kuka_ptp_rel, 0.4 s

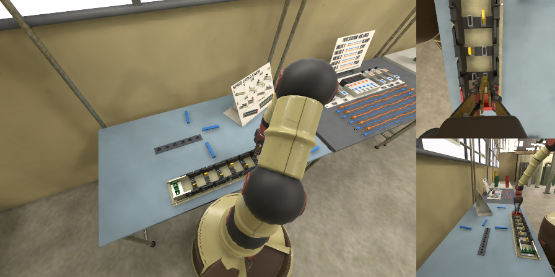R joints 57 6 43 102 0 29 -133, 276 -384 899, 0 0 -100, 97 -24 0, 5. Torso joints 249. Base. Camera 33 144 1732, 48 -35 -81, -59 -81 0

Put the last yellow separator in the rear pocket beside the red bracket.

PTP_REL {A1 -0.01, A2 0.44, A3 0.16, A4 -0.25, A5 -0.06, A6 -0.26, A7 0.56}
GRIP(0.0)
